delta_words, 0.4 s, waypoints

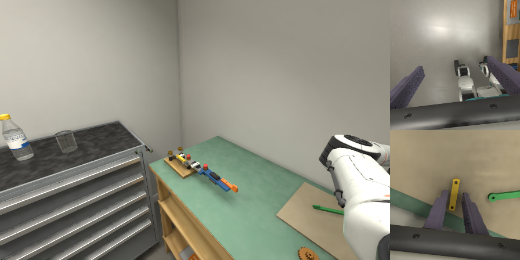R 636 530 390, 0 100 0, -84 -1 54, 29. L -343 242 64, 0 100 0, 77 0 64, 128. Base. Head -40 25. Camera 560, 0 42 91, 100 0 0

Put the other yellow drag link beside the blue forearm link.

R down 7 L right 0
